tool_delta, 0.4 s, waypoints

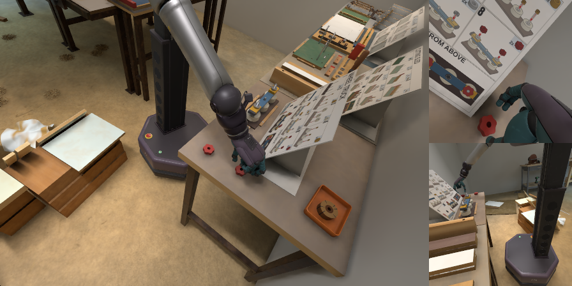R 189 537 347, 1 100 0, 85 -1 -53, 54, tips 15 12 125, 24 81 125, 7 81 125, -10 40 66, -21 39 59. Base. Camera 1412, 13 78 61, 99 -17 0

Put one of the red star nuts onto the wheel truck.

R502497536500500540500t500500500i500500500m500500500l499500501 B500500500
